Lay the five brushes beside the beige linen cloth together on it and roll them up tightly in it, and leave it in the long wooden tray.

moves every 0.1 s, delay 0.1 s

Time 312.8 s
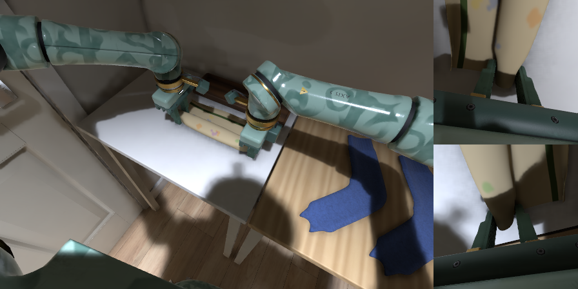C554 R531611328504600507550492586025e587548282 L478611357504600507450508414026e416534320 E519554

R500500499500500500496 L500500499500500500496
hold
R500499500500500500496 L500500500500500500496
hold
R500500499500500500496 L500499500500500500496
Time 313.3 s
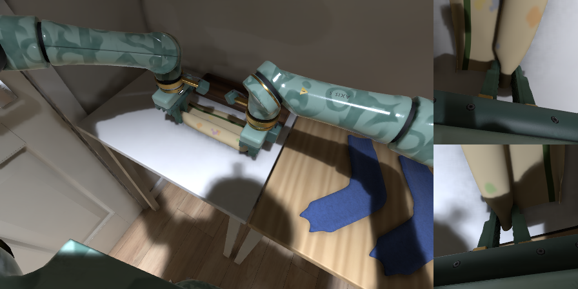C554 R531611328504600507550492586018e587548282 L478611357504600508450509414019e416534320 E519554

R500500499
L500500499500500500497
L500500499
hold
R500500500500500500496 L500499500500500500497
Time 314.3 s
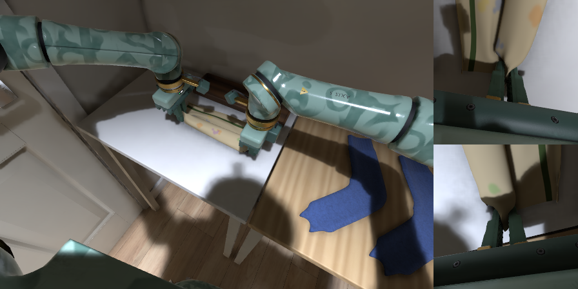C554 R531611328504600507550492586008e587547282 L478611358504600507450509414006e416534320 E519554

R500501500500500500500
hold
hold
hold
R501492500 L500492500
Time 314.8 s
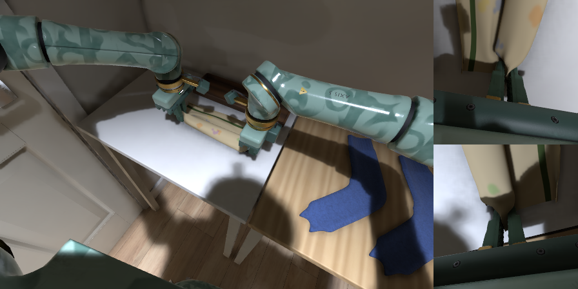C554 R531611328504600507550491586008e587548282 L478611358504600507450509414006e416534320 E519554

R502483502 L501482501
R503475506501500499500 L503475506501500499500
R506472511502500499497 L506472512503500498500e504486501
R511476521504500498500 L511476521505500498500
R516483530507500496500 L516483530506500497500
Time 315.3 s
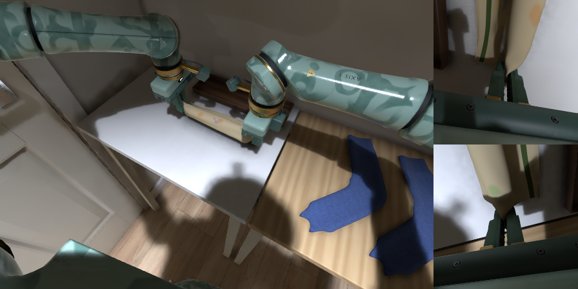C554 R534600333505599510550489586006e587540283 L481601362506599510450512414006e417529321 E519554

R518495534508500495500 L519495534507500496500
R519504536507500496500 L520504535508500495500
R519509534507500496506 L520508534508500495500
R518509533508500496500 L519509532508500495500
R517508531509500496500 L518507530508500495500
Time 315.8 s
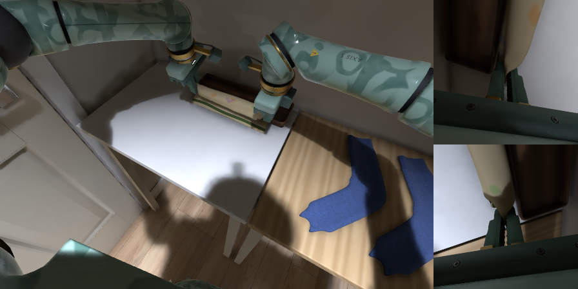C554 R544600351513597522549474583006e582540284 L490601380513597522451526417006e428534325 E519554

R516507528508500496500 L517506528508500496500
R514508523506500497500 L515508523506500497500e519507503
R510510518 L511510517
R503510507499499501500 L504509507500500500500
R497508497496500502500 L499508497497500502500
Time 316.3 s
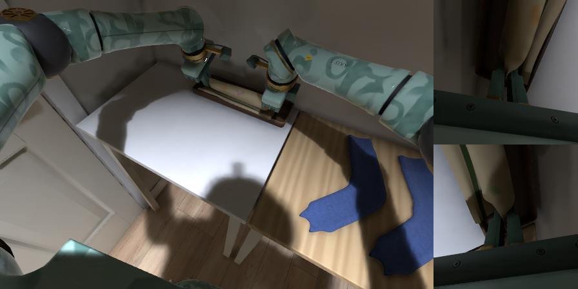C554 R551605364518594530548465581006e577544285 L497606393518594530453535419006e438539326 E519554

R496504495497500502500 L498505495497500502500
R498501497
hold
hold
hold
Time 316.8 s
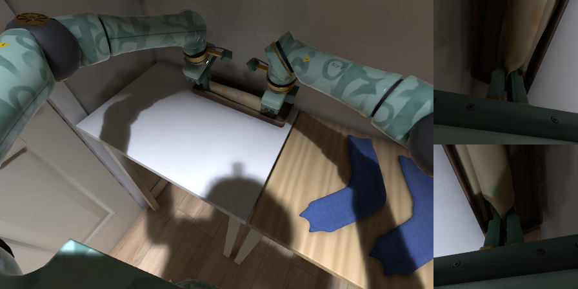C554 R550607362516595527548469582006e577545285 L497608392516595527452531418006e439539326 E519554

R500499499500500500510 L500499499500500500510
hold
R500499500 L500499499
hold
hold
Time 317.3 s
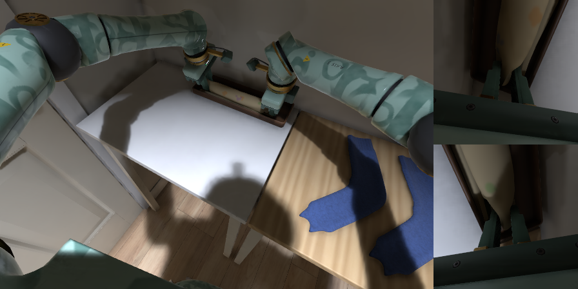C554 R550607362516595527548469582016e577545285 L497608391516595527452531418016e439539326 E519554

hold
hold
hold
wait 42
R500498499 L500498499
R500493498 L499492498
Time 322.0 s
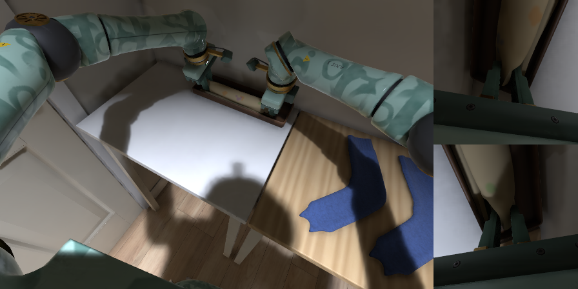C554 R550607362516595527548469582016e577544285 L497608391516595527452531418016e439539326 E519554

R500486496500500500504 L497485497500500500503
R498478493 L495478495
R497474489500500500504 L493474492500500500504
R492472480 L487472483
R487471471500500500504 L481471474500500500505
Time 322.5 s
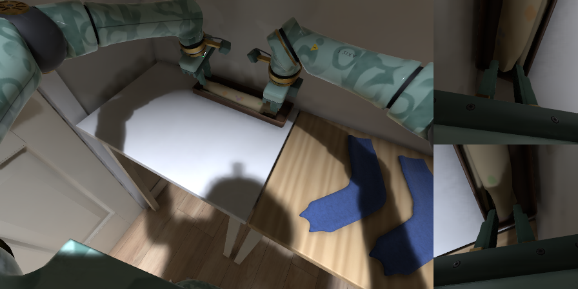C554 R549597359516595527548469582024e583537285 L494598389516595527452531418023e431533325 E519554

R484471465 L477471469
R485473466 L478473469e467481488
R488479473 L483479476
R492486482 L489486484
R496493491 L494493492
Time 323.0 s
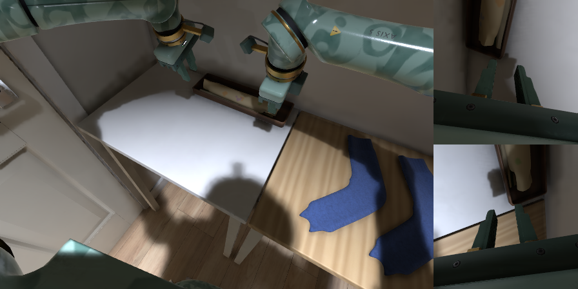C554 R542584344515595528548468582028e589530283 L485585375516595528452532418028e417525320 E519554

R498498496499500500503
hold
R500500500 L500500499
R500499500
hold
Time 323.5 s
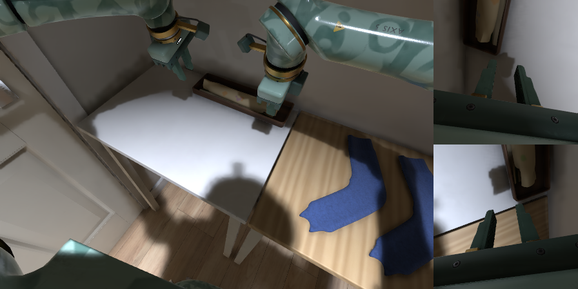C554 R541583342515595527548469582031e589528282 L483583373516595527452531418028e415524319 E519554

hold
hold
hold
hold
hold
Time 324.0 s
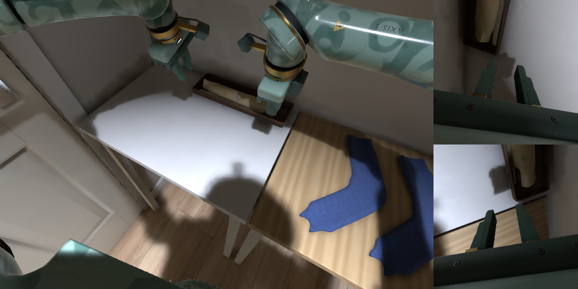C554 R541583342515595527548469582031e589528282 L483583373516595527452531418028e415524319 E519554

hold
hold
hold
hold
hold
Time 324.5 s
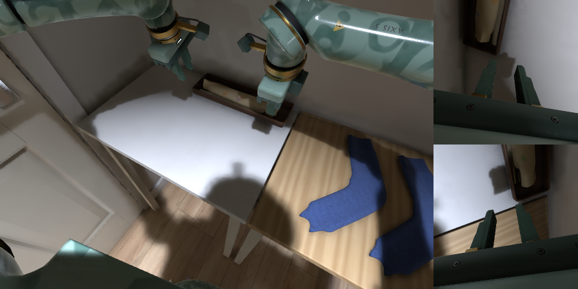C554 R541583342515595527548469582031e589528282 L483583373516595527452531418028e415524319 E519554

done
